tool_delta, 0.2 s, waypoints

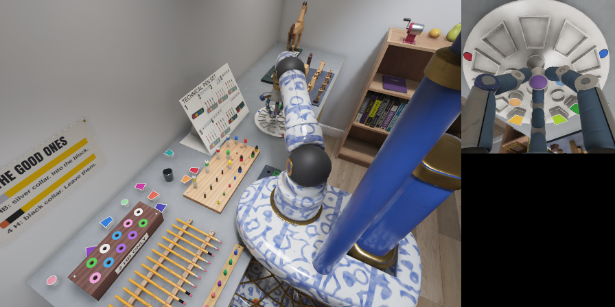R 239 755 1062, -1 100 0, 8 0 100, 22, tips 0 -19 146, 17 9 147, -16 10 146. Base. Camera 822, 1 70 71, 100 -2 0

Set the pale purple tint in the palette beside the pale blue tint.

R501496504500500500485t500506498i491495496m508497497 B500500500
